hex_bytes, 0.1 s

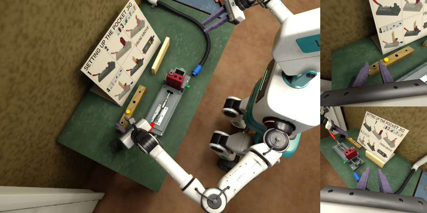R 207 961 710, -70 70 -14, -19 0 98, 29. L -172 1114 302, -49 71 51, 72 0 70, 37. Base. Camera 2015, 0 95 32, 100 0 0

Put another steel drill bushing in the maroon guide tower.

800800800800800800C507E9803834800800800B6C800800800
